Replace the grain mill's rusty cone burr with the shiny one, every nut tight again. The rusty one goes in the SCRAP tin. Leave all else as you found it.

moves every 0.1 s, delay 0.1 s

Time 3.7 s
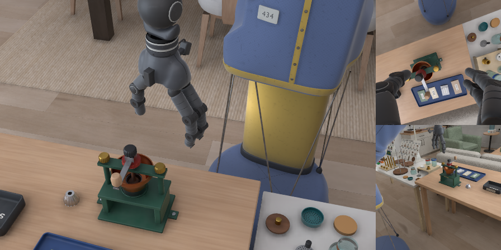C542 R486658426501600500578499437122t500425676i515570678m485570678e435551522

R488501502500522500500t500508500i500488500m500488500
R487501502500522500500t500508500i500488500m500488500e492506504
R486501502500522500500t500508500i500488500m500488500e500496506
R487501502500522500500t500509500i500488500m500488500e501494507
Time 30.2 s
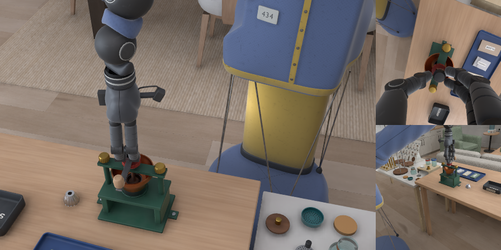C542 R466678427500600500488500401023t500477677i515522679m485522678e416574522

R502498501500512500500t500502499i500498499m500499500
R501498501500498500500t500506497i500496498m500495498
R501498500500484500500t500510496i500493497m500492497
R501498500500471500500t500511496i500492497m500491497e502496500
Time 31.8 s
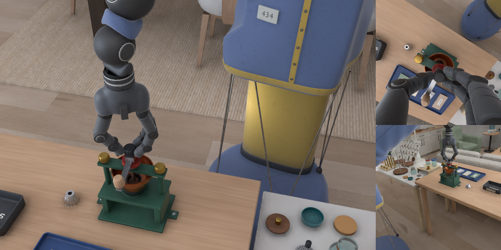C542 R465678426500600500595500530019t500479677i515520678m485520678e423564524

R503498499500452500500e508491500
R503497499500451500500
R503498500500450500500e508489501
R503498500500450499500
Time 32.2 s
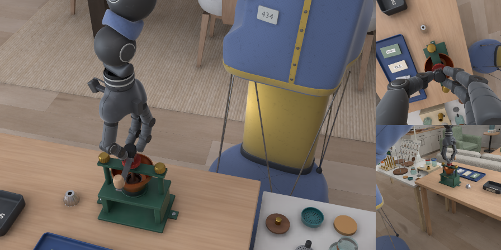C542 R465678426500600500543500590018t500479677i515520678m485520678e428557524

R503498500500450500500e509489501
R504498501499450500500
R504497501499450500500e510489501
R503498501500450500500e512488500
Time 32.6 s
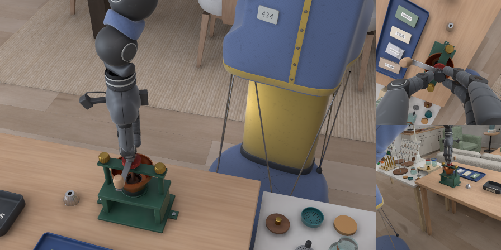C542 R466678425500600500469500595018t500479676i515520678m485521678e433552525

R503498502500450500500
R503498502500450500500e511489500
R503498502500450500500
R503498502500450500500e513488500
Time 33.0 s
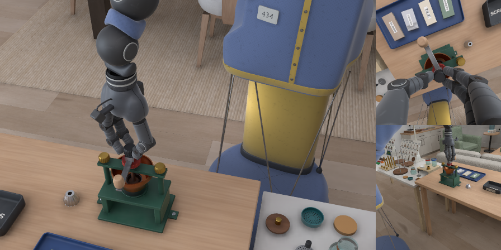C542 R467678426500600500418500557018t500480676i515520678m485521678e437548525

R502498503500450500500
R501498503500449500500
R501498503500454500500
R501498502500463500500e495504499
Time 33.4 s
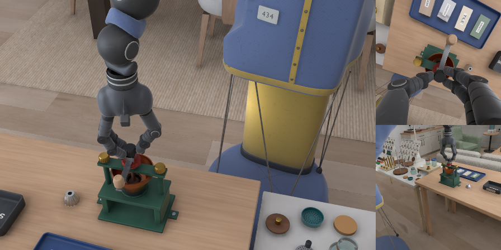C542 R467678426500600500401500485018t500480676i515520678m485521678e443542526

R501498502500476500500e485513499
R501498501500489500500
R501498501500497500500
hold
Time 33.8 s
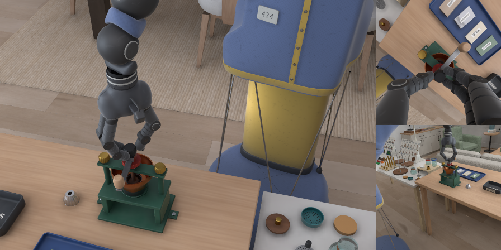C542 R467678426500600500410500456018t500480676i515521678m485521678e441543526

hold
Rt500506498i500495498m500495498e494506498
R501498501500501500500t500501500i500499500m500499500e490510498
Rt500499500i500501500m500501500e490511498
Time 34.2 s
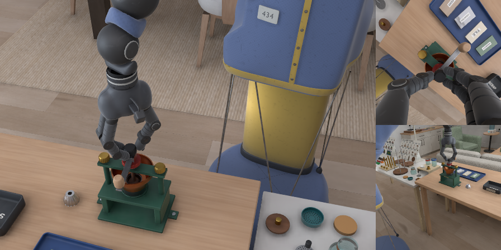C542 R467678427500600500410500456019t500480677i515521678m485521678e440544526

R501498501500503500500t500497500i500503500m500503500e489512497
R502498500500512500500t500497500i500504500m500504500e485517496
R501499500500523500500t500497500m500504500
R501500500501536500500m500502500
